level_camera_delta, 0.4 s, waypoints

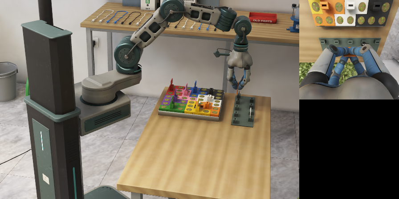R 381 819 1858, 2 100 0, 85 -1 53, 4, tips 0 -11 157, 11 0 157, 0 13 157, -13 0 157. Base. Camera 1740, 0 43 90, 100 -1 0

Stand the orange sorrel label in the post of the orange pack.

R408506474500500501496t500512493i484500490m500483490r518500490 B501500500
